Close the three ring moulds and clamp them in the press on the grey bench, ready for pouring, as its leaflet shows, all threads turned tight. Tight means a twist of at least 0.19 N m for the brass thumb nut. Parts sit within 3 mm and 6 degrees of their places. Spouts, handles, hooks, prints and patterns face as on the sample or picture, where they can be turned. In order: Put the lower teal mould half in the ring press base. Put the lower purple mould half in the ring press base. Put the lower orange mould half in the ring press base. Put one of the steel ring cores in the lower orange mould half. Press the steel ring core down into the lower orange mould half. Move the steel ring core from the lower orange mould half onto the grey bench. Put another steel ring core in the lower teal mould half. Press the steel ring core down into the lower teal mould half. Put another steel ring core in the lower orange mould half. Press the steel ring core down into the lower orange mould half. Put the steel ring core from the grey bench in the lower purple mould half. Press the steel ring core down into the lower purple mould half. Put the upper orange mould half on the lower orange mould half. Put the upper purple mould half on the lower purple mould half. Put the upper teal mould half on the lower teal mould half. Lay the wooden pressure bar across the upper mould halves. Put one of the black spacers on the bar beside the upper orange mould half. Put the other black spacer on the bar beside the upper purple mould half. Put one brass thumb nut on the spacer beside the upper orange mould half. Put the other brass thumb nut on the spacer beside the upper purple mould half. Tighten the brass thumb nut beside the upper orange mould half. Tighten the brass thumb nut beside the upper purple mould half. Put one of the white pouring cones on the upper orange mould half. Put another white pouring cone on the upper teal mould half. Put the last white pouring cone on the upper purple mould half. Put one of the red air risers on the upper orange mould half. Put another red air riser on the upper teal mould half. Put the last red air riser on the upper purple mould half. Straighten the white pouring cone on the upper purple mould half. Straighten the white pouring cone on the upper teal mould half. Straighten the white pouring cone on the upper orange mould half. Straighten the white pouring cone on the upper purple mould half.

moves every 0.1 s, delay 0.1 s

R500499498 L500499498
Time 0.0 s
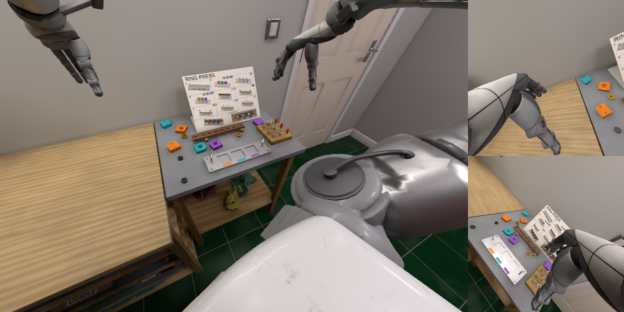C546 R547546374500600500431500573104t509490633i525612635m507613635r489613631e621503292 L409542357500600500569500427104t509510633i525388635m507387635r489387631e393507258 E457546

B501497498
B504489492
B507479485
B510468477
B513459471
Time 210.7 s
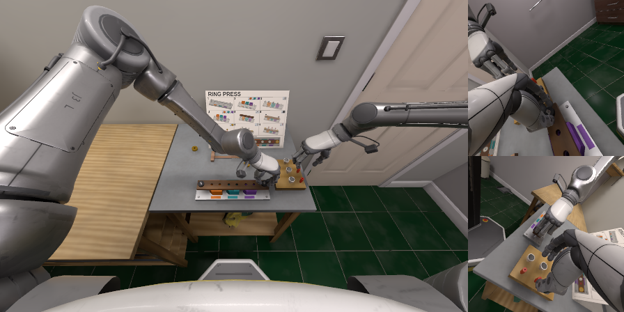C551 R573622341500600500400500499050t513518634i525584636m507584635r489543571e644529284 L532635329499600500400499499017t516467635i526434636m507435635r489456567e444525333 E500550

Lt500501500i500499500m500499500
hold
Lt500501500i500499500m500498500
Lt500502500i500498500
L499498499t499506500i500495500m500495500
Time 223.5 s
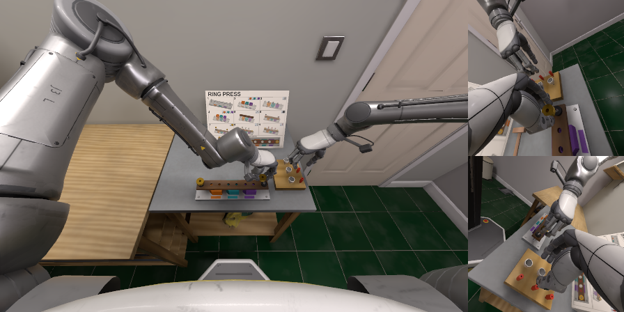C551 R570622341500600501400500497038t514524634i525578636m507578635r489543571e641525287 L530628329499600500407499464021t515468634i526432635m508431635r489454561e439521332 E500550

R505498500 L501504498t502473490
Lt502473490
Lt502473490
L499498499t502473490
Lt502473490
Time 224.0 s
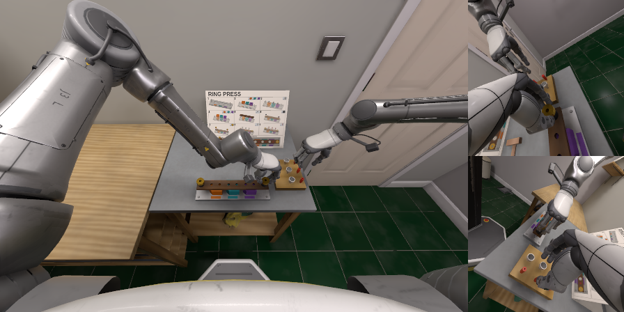C551 R574621341501600500400501499038t514524634i525578636m507578635r489543571e642525285 L532630328500600501404500474021t515468634i526432635m508431635r489454561e441524332 E500550

Lt502473490
R497499499 L498499499t503473490
R496499499 L497499499t503473490
Lt503473490
Lt503473490
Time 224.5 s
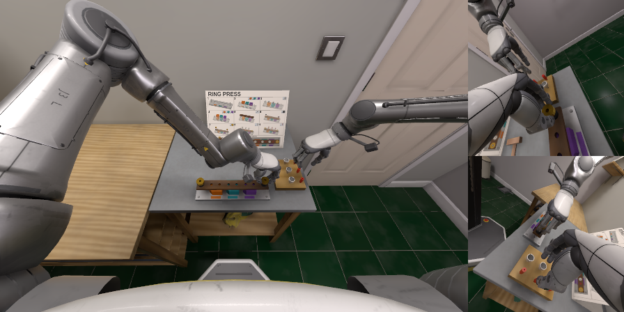C551 R573621341501600500400501499038t514524634i525578636m507578635r489543571e642525285 L532630328500600500404500473021t515468634i526432635m508431635r489454561e440524332 E500550

Lt503473490
Lt503473490
L500500500t503473490
L499502501500500498500t503473490
L499503500t503473490
L499502500t503473490
L499502499t503473490
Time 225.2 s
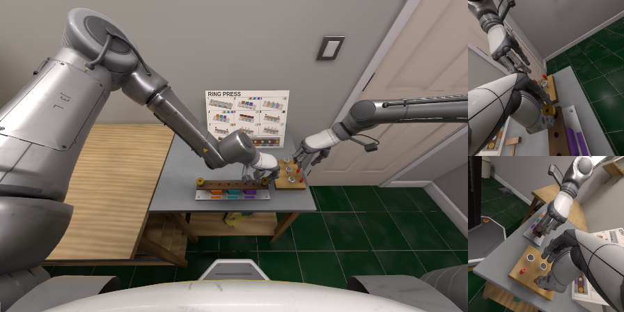C551 R573621341501600500400501499038t514524634i525578636m507578635r489543571e642525285 L532631329501600500404501473021t515468634i526432635m508431635r489454561e439526332 E500550

L500502499t503473490
L499502499t503473490
Lt503473490
Lt503473490
Lt503473490
Lt503473490
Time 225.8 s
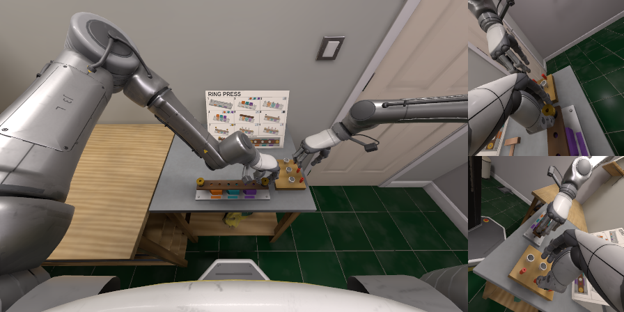C551 R573621342501600500400501499038t514524634i525578636m507578635r489543571e642525286 L532632329502600500404502473021t515468634i526432635m508431635r489454561e438528333 E500550

L499501500500505500500t503473490
L499501500500513500500t503473490
L499501500500518500500t503473490
L499501500500520500500t503473490
L499501500500520500500t503473490
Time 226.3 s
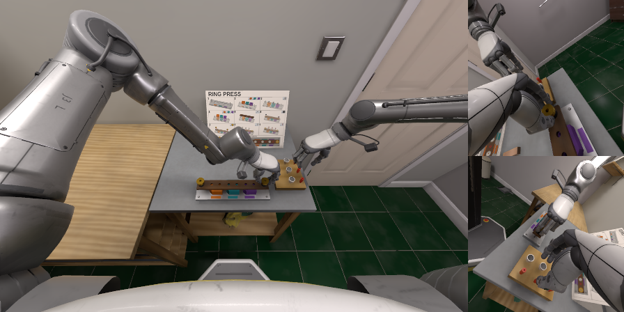C551 R573621342501600500400501499038t514524634i525578636m507578635r489543571e642525286 L532632329502600500400502493021t515468634i526432635m508431635r489454561e439527333 E500550

L499501500500519500500t503474491i497512496m498514494
L499501500500519500500t501487496i499506498m499507497
L499500500500519500500t500501500i501500500m501500500
L499500500500514500500i501500500m501499500
L499500499500507500500i500499500
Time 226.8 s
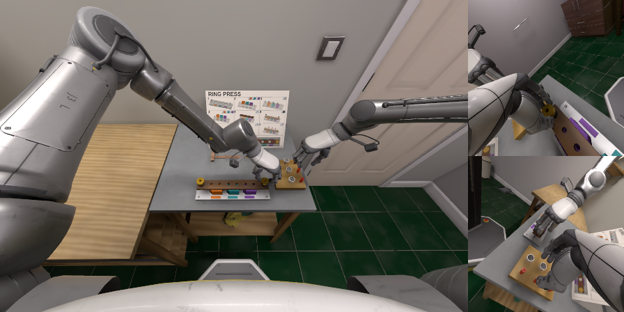C551 R573621342501600500400501499038t514524634i525578636m507578635r489543571e642525286 L532632329502600500404502528024t515470634i527431635m508430635r489454561e442526333 E500550

L499499499t500500499m500499500
Lt500501500i499498500m500498500
L499494499t499504500i499494500m500494500r500500501
Ri500499500 L499487499t499507501i499490500m500493500r500502505
R494500498501496500500t501504500i500496500m500497500 L495483499t499505500i499493500m499495500r500501506
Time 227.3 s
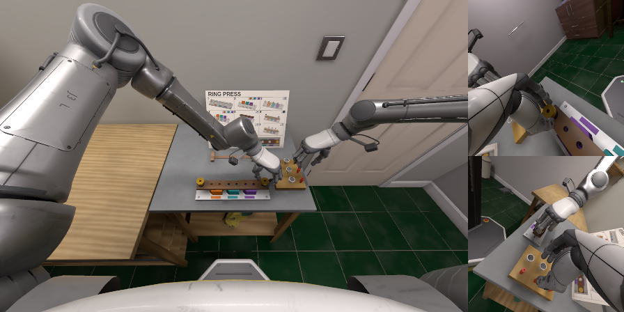C551 R573621341501600500400501499038t514524634i525578636m507578635r489543571e642525285 L532630329502600499405502531031t515473634i526427636m508426635r489454561e443525332 E500550

R486500497501490500500t501505500i500495500m500495500 L489485500t500499500i499500500m499501500r500502509
R475501497500487500500i500495500 L479489503500499500500t501493500i500505500m499506500r500501507
R465503497500486500500t501504500i500494500m500495500 L468494504t501494500i500505500
R456505496500486500500t501504500i500495500m500495500e476504535 L458497505500499500500t501495500i500505500m500505500
R449505494500486500500i500494500 L452500505500499501500t501496500i500506500m500505500
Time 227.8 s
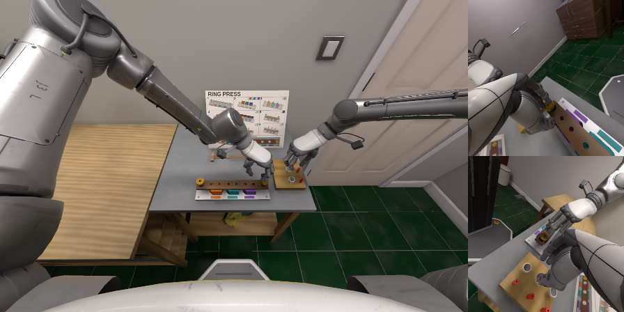C551 R561623340500600500402500479026t515530634i525571636m507572635r489543571e637527293 L521625330502600500405502530028t515471634i526426636m507428636r489456571e434519330 E500550

R447505494500486500500t501504500i500494500m500495500 L449501506500499501500m500505500
R448506494501486500500i500494500m500495500e466510537 L449502507500499501500t501497500i500506500m500506500e458502490
R454507495501486500500t501504500i500494500m500495500e466510534 L449502506t501496500i500506500m500506500e459503488
R461508495500486501500t501504500i500494500m500495500e469513529 L448502507500499501500i500506500m500506500e461501485
R473509496500487501500t501504500i500494500m500495500 L449502506t501496500i500506500m500506500e464501484
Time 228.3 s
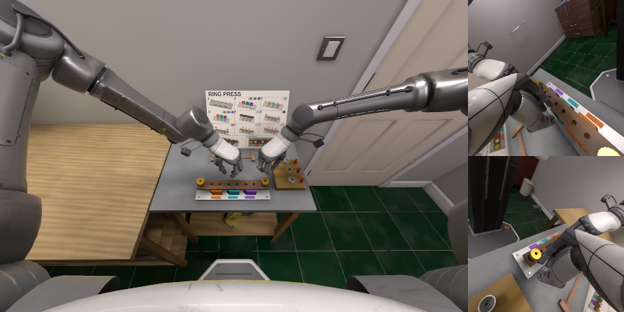C551 R535627338501600500412501453012t516535634i525562636m507564635r489543571e621530312 L494626334501600500404501528014t516466634i526435636m507436636r489456572e412518324 E500550

R486510497500489501500t501504500i500494499m500495500 L451503506500499501500t501496500i500506499m500506499e467501484
R494508499500494501500t501504500m500495500 L458504506t501496500i500506499m500506499e474502487
R499504499500498500500t501504500i500497500m500495500 L465506505500499501500t501496500i500506500
R501500499t501504500m500496500 L476508503t501496500m500503500
Rt501504500m500497500 L487510501500499501500t501496500
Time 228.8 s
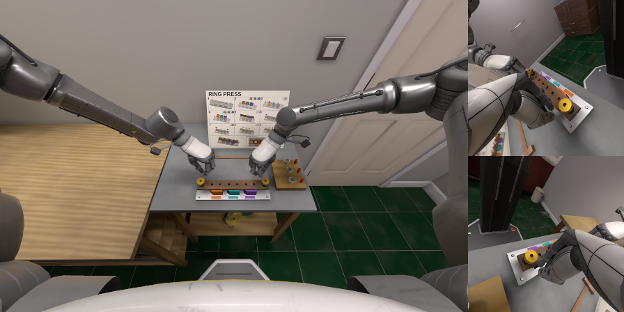C551 R529631337500600500419500442000t517541634i526555636m507557635r489543571e613535319 L471629337501600500403501526000t517460634i526444636m507444635r489456572e394519316 E500550

Rt501504501 L495508500t501496500
Rt500501500 Lt501496500
Rt501508497i499496498m500496498r500500499 Lt500497499i499502499m500502499
Rt501510496i499494497m500495497r500500497 Lt501488495i498507497m500506497r500500497
Rt503527488i496487494m499487493 Lt502479491i497511495m499510495
